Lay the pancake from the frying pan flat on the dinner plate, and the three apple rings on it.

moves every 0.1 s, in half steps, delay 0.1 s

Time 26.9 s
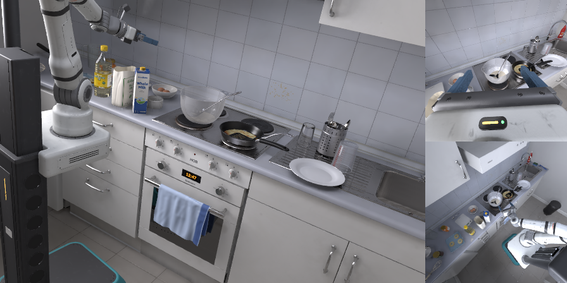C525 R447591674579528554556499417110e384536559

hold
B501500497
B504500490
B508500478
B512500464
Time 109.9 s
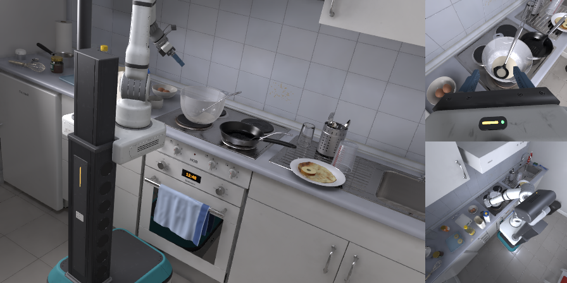C525 R478623726572566520531495405077e441531638

R409476570503490500500
R410476567503490500500
R408476568503488500500
R407478567503488500500
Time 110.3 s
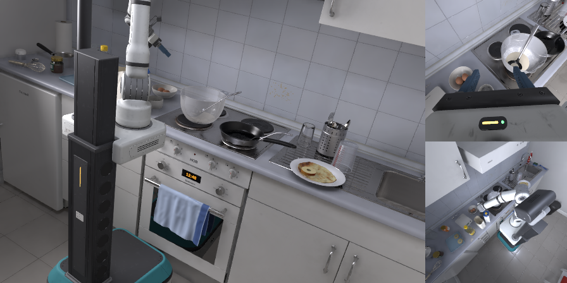C525 R455617742570565528539497408077e436532648

R407480564502490499500
R406484562500490500500
R404486561501490502500
R404486561501490502500
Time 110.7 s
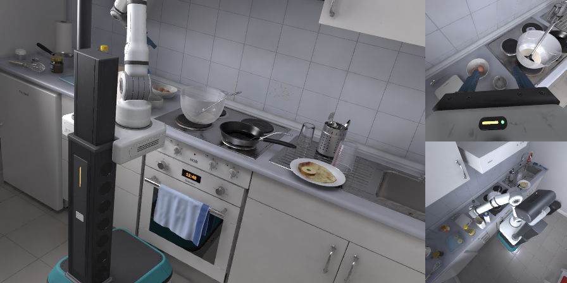C525 R435613756568565533546498411077e428535659

R403490559501490502500
R402494558501488502500
R402496558501488502500
R402500555501490502500
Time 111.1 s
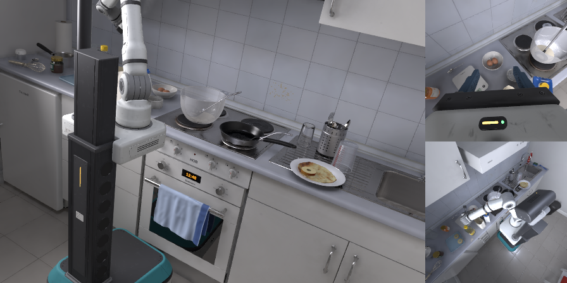C525 R413611768565565539553499415077e419541670

R401506556501488502500
R401512556501488502500
R402516555504488502500
R405522555504488502500
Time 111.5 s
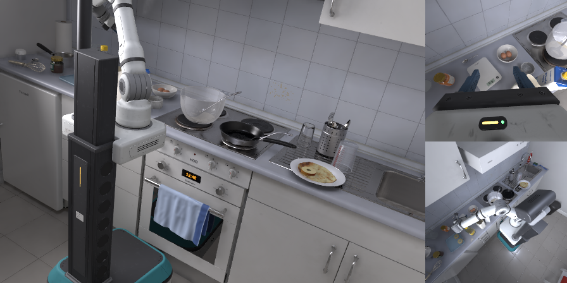C525 R394613779561566544558499419077e410548678

R406530554501486502500
R408540552501486502500
R414548553503486500500
R416558553503484500500
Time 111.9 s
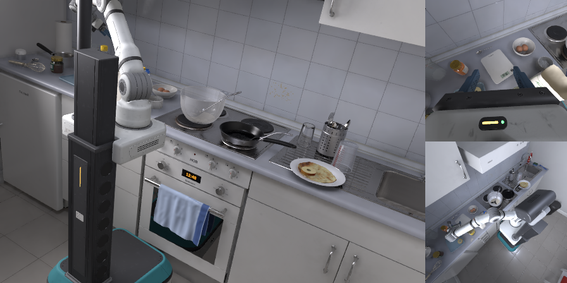C525 R371621791556566551567501425077e395564690

R424568549503484500500
R432576547503484500500
R443586544502484499500
R450594540502484499500
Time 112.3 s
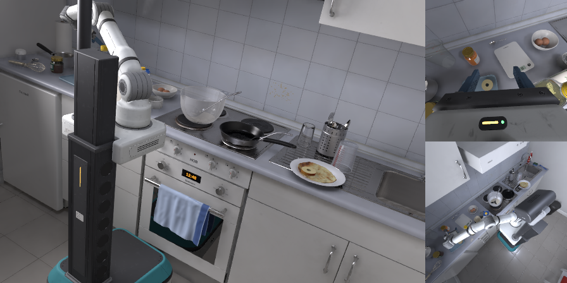C525 R356638801550565557574501433077e385581698

R460600537502482499500
R469602532502482499500
R477604528502484499500
R484608524500484500500
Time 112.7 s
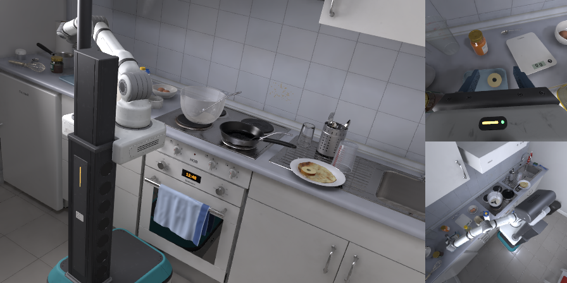C525 R348660808544564563582500443077e380596703

R492606518500486500500
R498598513500488500500
R500578506500492500500
R501556502498496501500
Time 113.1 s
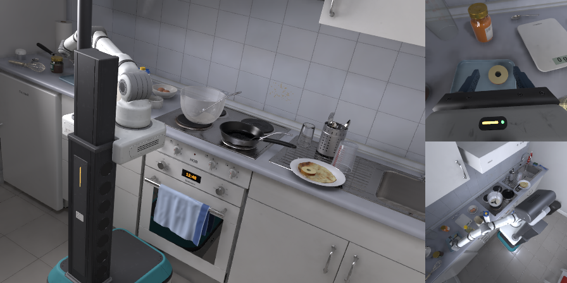C525 R347681811539564566587500450077e379607706

R502528499
R502510499
R500500500
hold
R503502503
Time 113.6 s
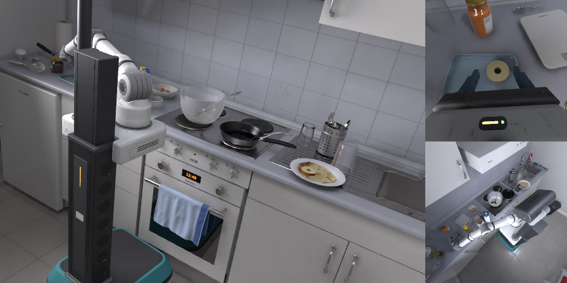C525 R347684811538564566587500450077e379608707

R510514515
R516528525
R513534521
R506532510
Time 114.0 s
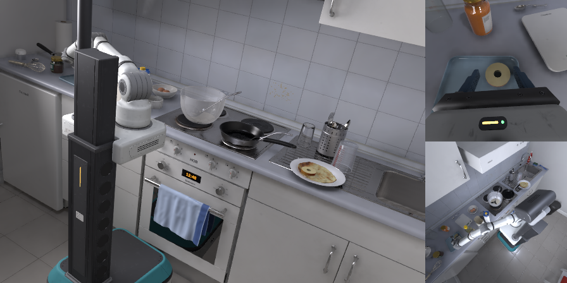C525 R350689815538565566587500450077e380614709

R501518502
hold
hold
R500500500500498500495
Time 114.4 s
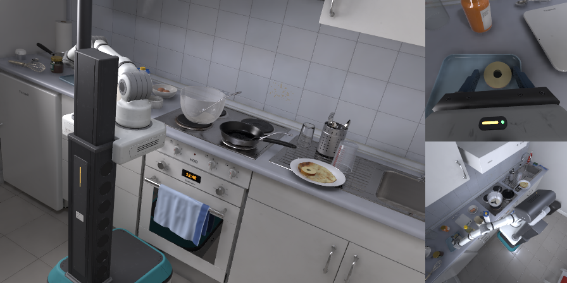C525 R350692815538564566587500450077e380616709

R500500500
hold
R500498500500500500495
R500498500500500500495
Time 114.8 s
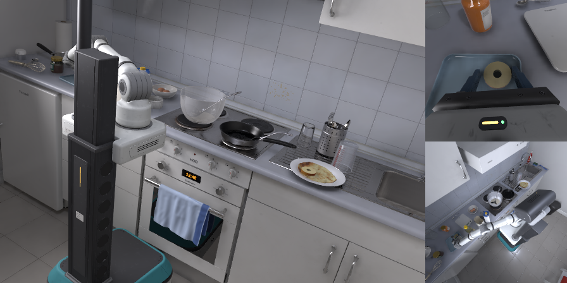C525 R350692815537564567587500451069e380616709

R500500500500500500495
R500500500500500500495
R500500500500500500495
R500500500500500500495
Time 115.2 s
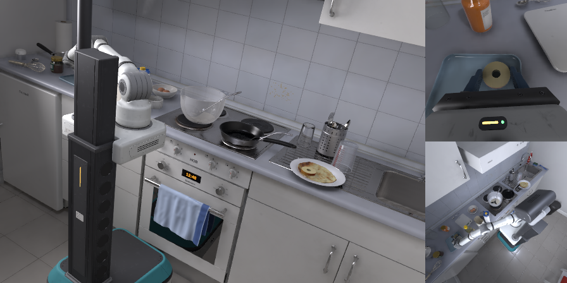C525 R350692815538564567587500451060e380616710

hold
R500498500500500500495
hold
R500500500500500500505
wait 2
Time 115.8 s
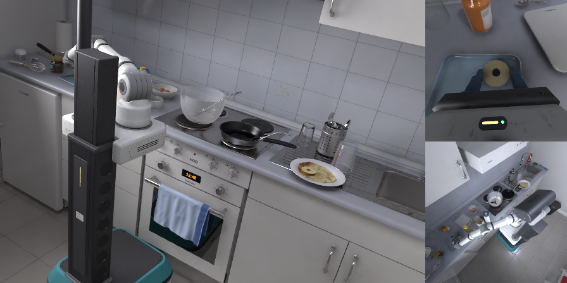C525 R350692816538565567587500451058e380616710

R500498500500500500505
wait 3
R500470500
R501436502502502499500
R507406505502504499500
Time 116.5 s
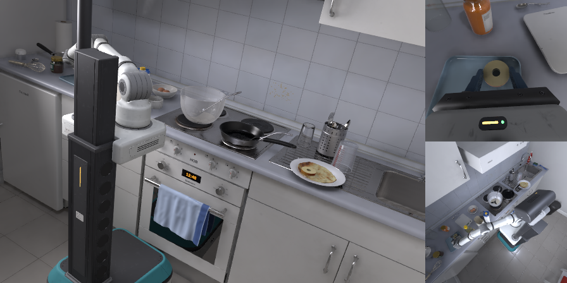C525 R350687816538564567587500451058e380614709

R513396510502508499500
R523390515502510499500
R530390511502510499500
R539392503502512499500
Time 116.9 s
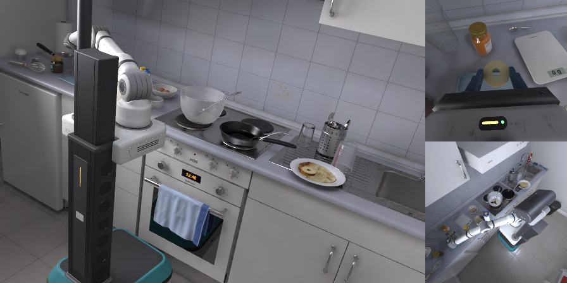C525 R354665818542563565584500446058e382604708

R547396497500514500500
R556400492497514500500
R563406488497516500500
R571414479497516500500
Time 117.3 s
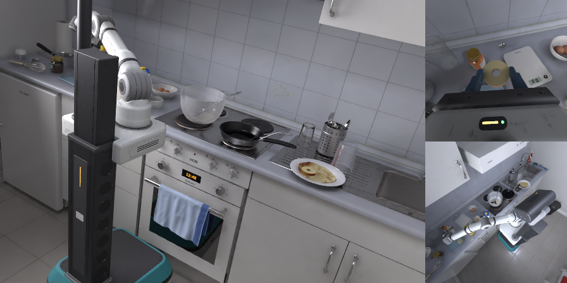C525 R365643817548564560578499438058e388591707

R579422469496516501500
R585430461496516501500
R591442456494516500500
R593454452496516498500
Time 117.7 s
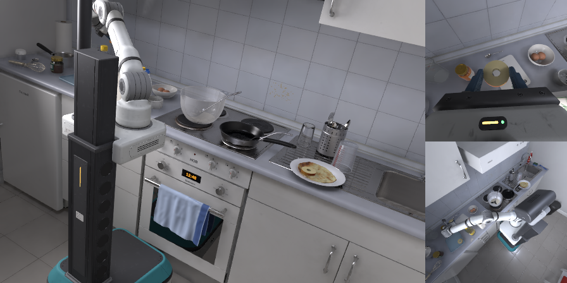C525 R385625809555566552570498428058e399571700

R596462449497516500500
R598468445497516500500
R598474442497516500500
R598482440497514500500
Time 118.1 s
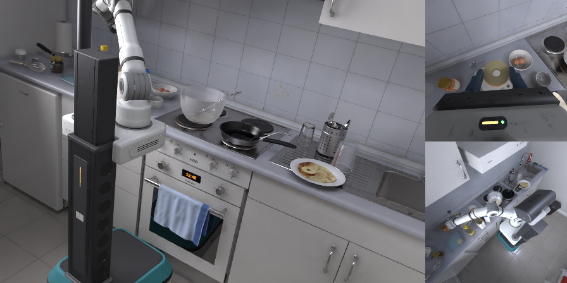C525 R406618797560566544561497421058e411556691

R598488440499514498500
R600492438499514498500
R598496440499514498500
R597498438499514498500
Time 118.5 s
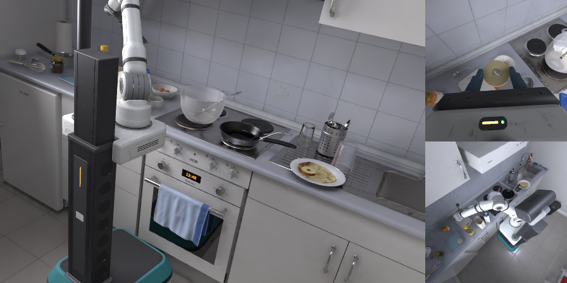C525 R428616784565566537553496415058e421546681

R597500438499512498500
R596504437499512498500
R594506435500512500500
R594506435500510500500
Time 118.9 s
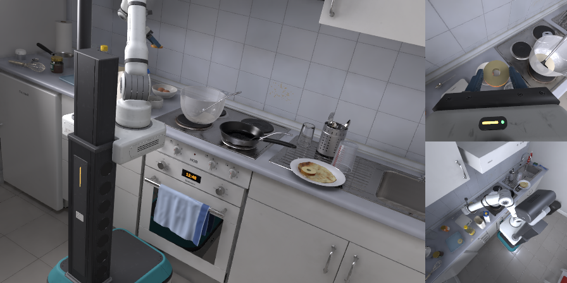C525 R446617772568566532546495412058e428541673

R593508433500510500500
R593510433500510500500
R593512433500510500500
R592512432502510499500
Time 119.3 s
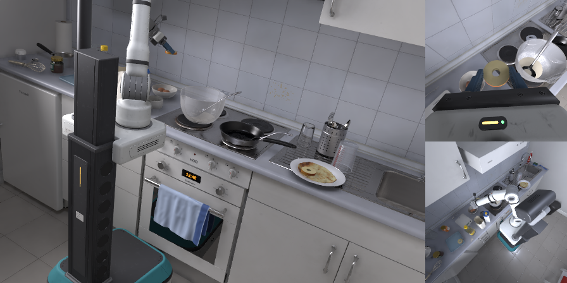C525 R469620756570566527539496408058e437535660

R592512432502510499500
R590514433500510500500
R590514433500510500500
R590514433502508499500
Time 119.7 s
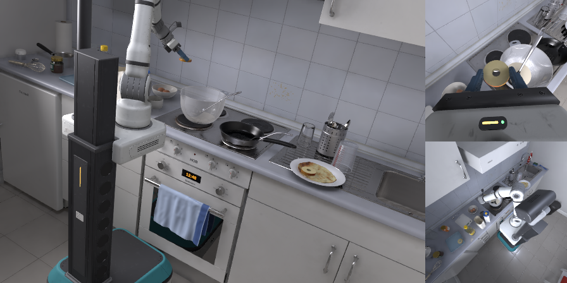C525 R489623741572566522532496405058e442532651

R592512432502506499500
R592512432500506500500
R590512433500508500500
R589512432500508500500
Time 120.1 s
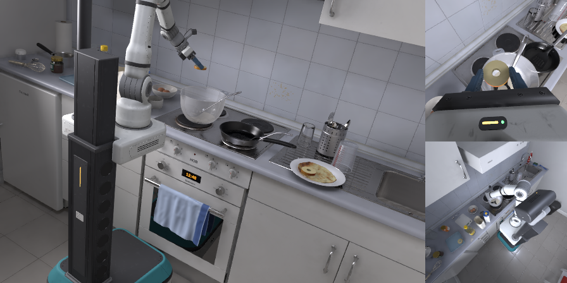C525 R510626727573566519528497404058e445531645

R588512430500506500500
R589510429500504500500
R589508429500504500500
R586508429500504500500
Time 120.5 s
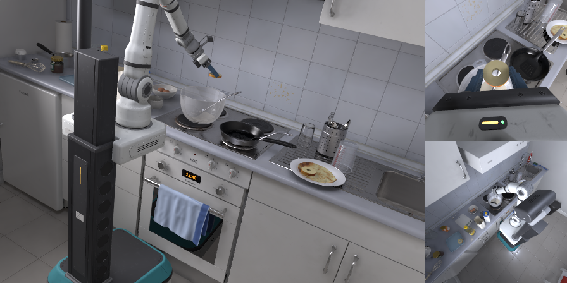C525 R529629711573566517524498403058e447531641

R586510429500504500500
R587510426498504501500
R587508426498504501500
R585506424498504501500
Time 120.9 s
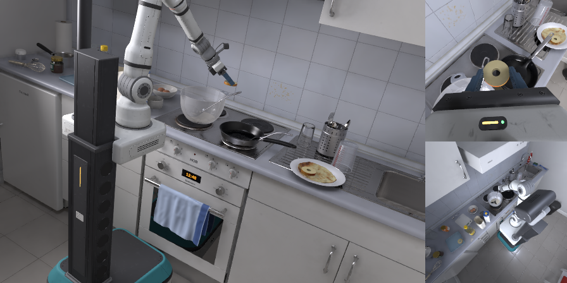C525 R548631695572567514522497402058e451531640

R584508423498502501500
R584508423498502501500
R583508421498502501500
R581508423498500501500
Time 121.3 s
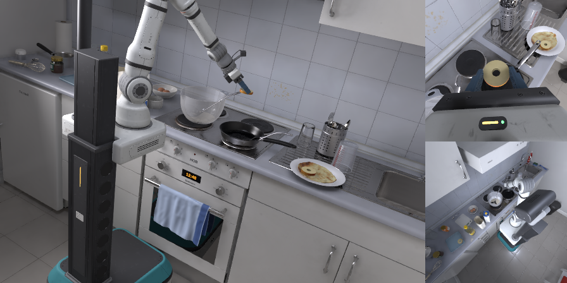C525 R563633680571569513521497402058e457532640

R580510421500500503500
R581510420
R583512421498500501500
R581514423
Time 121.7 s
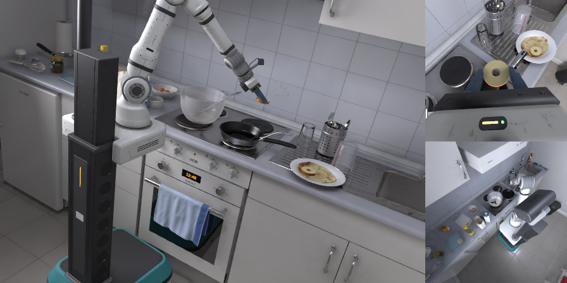C525 R581635663570570513521497402058e469535639

R581514423500500500500
R583516424
R581520425500498500500
R582524427
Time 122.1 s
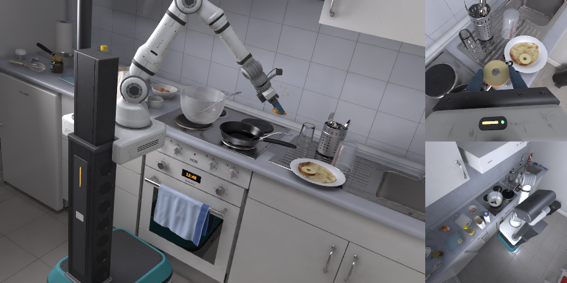C525 R601640644569571514522497402058e487542633

R584528428502498499500
R583532431503498497500
R582536433503498497500
R582542435502498496500
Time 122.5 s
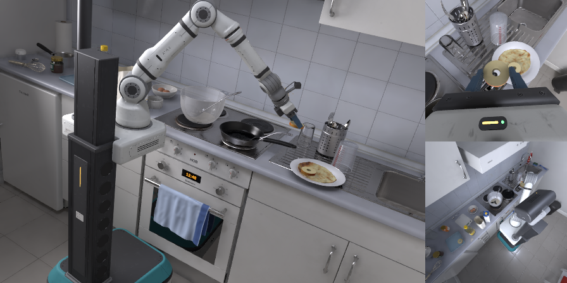C525 R619648629569571516524499403058e503552626

R580548440502496496500
R580554442502496496500
R578560446503498495500
R575568452502496493500
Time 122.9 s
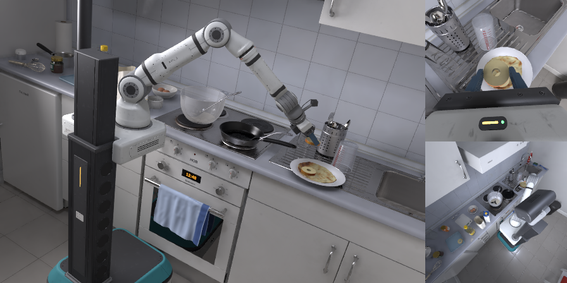C525 R636660616570569519526500404058e518568618

R570574459502496493500
R561576466502496493500
R551576477502496493500
R536564487
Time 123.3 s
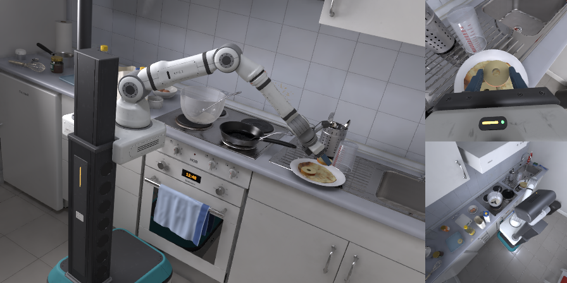C525 R649676608572565522530500405058e530588612

R522548495
R507524499502500499500
R501508502
hold
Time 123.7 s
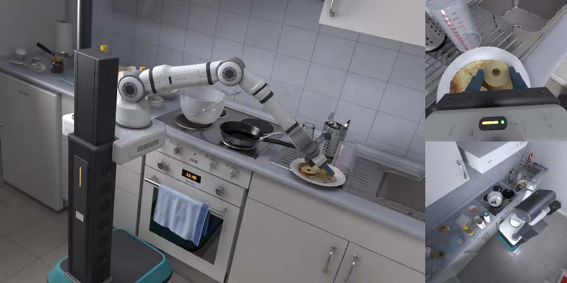C525 R652683607573564523530500405058e532595611

hold
hold
hold
R500514500
R499530498
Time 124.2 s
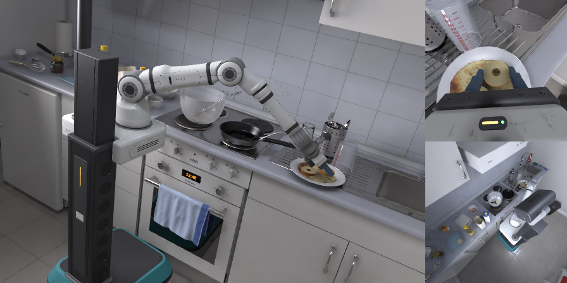C525 R652683607573564523530500405058e533595611

R500532497
R502522499499500498519
R500512500
R500504500500500500500
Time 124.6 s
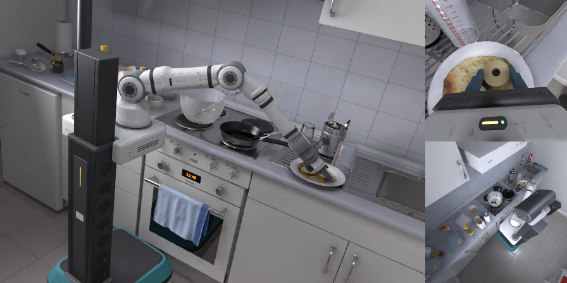C525 R652689607573564523530500405058e534599610

hold
hold
hold
hold
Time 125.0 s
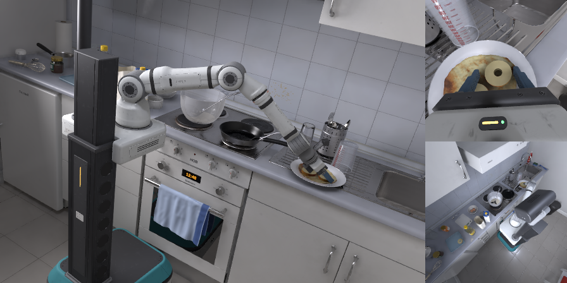C525 R652689607573564523530500405076e534600610

hold
R487468498
R473434497
R467410510
R464406531500502503500
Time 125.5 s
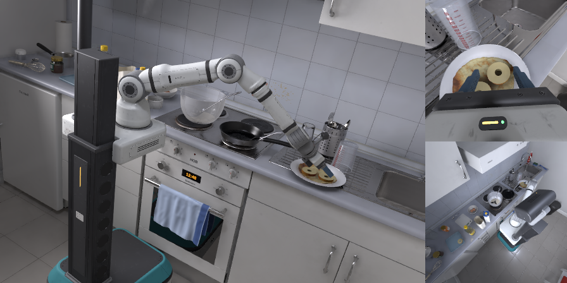C525 R648680607573564523530500405077e531593610

R459410551500502506500
R451414560500502506500
R445422568501504504500
R440430572500504503500
